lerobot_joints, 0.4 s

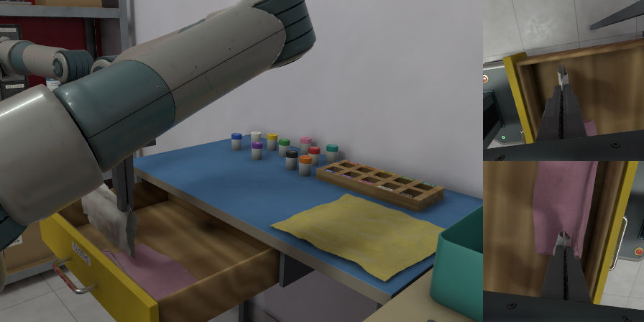R joints 112 5 -99 122 105 -73 22, 379 68 806, 0 0 -100, -100 -1 0, 2. L joints 108 61 -97 143 102 -88 -8, 379 272 806, 0 -1 -100, 100 0 0, 2. Torso joints 486. Base. Camera 32 -687 1155, 63 72 -30, 76 -65 1
{"right_j1.pos": 111.9, "right_j2.pos": 5.2, "right_j3.pos": -99.2, "right_j4.pos": 121.6, "right_j5.pos": 105.3, "right_j6.pos": -72.8, "right_j7.pos": 21.9, "right_grip.pos": 2, "left_j1.pos": 107.8, "left_j2.pos": 61.4, "left_j3.pos": -97.0, "left_j4.pos": 143.4, "left_j5.pos": 102.0, "left_j6.pos": -88.1, "left_j7.pos": -8.4, "left_grip.pos": 2, "t1.pos": 485.9, "forward.pos": 0.0, "left.pos": 0.0, "turn_left.pos": 0.0}

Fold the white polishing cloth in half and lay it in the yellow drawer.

{"right_j1.pos": 110.4, "right_j2.pos": 5.1, "right_j3.pos": -100.7, "right_j4.pos": 120.8, "right_j5.pos": 103.6, "right_j6.pos": -72.6, "right_j7.pos": 21.1, "right_grip.pos": 3, "left_j1.pos": 105.8, "left_j2.pos": 61.0, "left_j3.pos": -98.0, "left_j4.pos": 142.5, "left_j5.pos": 99.3, "left_j6.pos": -87.5, "left_j7.pos": -9.0, "left_grip.pos": 0, "t1.pos": 485.9, "forward.pos": -0.1, "left.pos": 0.0, "turn_left.pos": 0.0}
